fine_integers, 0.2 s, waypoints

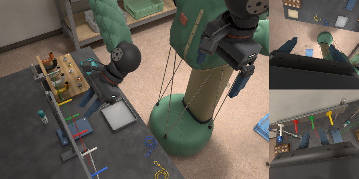R 777 306 1223, 71 4 -70, 6 -100 0, 34. L 485 498 1422, 0 0 -100, 0 -100 0, 110. Camera 833 746 1827, -29 -56 -77, -89 45 1
77722,30595,122310,-28756,-860,-12010,3376,48540,49769,142152,31402,33,-28,11000

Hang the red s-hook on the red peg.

78241,30633,122113,-28754,-859,-12008,3376,48487,49786,142165,31411,39,-12,11000
